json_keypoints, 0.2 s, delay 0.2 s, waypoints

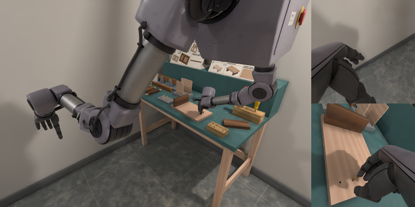R 343 -418 62, 1 -1 -100, 63 -78 2, 21, tips 15 29 125, 22 65 125, 5 64 125, -11 40 66, -27 38 59. L 592 425 239, 0 0 -100, -100 0 0, 96, tips 15 12 123, 26 -105 124, 5 -106 125, -16 -106 122, -40 -102 103. Base. Camera -154 489 669, 65 -60 -47, -70 -72 -4
{"right": {"points": [341.3, -416.1, 182.0, 329.9, -401.9, 61.7, 355.5, -433.4, 62.4], "thumb": [15.5, 29.1, 124.6], "index": [22.0, 64.7, 125.1], "middle": [5.0, 64.4, 125.4], "ring": [-11.3, 39.6, 66.3], "little": [-27.1, 37.7, 59.4]}, "left": {"points": [592.1, 424.7, 359.1, 534.1, 424.7, 239.1, 650.1, 424.7, 239.1], "thumb": [15.0, 12.0, 123.1], "index": [25.9, -105.4, 124.4], "middle": [5.0, -106.2, 125.3], "ring": [-16.1, -106.3, 121.7], "little": [-39.7, -102.0, 103.2]}, "base": [0.0, 0.0, 0.000]}

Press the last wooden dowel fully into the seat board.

{"right": {"points": [339.9, -414.3, 180.0, 328.3, -400.3, 59.6, 354.3, -432.2, 60.4], "thumb": [15.6, 28.9, 124.7], "index": [22.2, 64.1, 125.2], "middle": [5.0, 64.4, 124.9], "ring": [-11.4, 39.6, 65.5], "little": [-27.4, 37.6, 58.6]}, "left": {"points": [592.2, 424.8, 358.2, 534.2, 424.9, 238.2, 650.2, 424.8, 238.2]}, "base": [0.0, -0.4, 0.000]}
